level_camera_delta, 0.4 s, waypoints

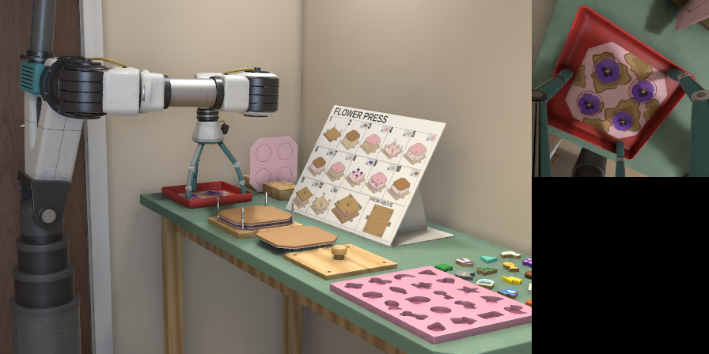R -154 502 2315, 0 100 0, 49 0 -87, 175, tips 0 -95 199, 82 47 200, -82 47 199. Base. Camera 518, 0 19 98, 100 0 0

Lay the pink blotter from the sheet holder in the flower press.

R502464501500500500499t500502500i499499500m501500500 B500500500
